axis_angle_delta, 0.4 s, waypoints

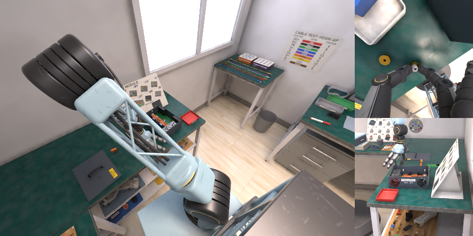R 537 57 39, -6 -9 -99, -53 -84 11, 13, tips 0 -16 175, 30 125 157, 0 20 180, -30 123 158. Camera 7 159 861, 57 -38 -73, -55 -84 0

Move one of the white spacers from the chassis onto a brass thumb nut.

gripper: 1.8; thumb: 0.0 -0.3 0.0; index: 0.0 0.0 0.0; middle: 0.0 0.4 0.0; ring: 0.0 -0.1 0.1
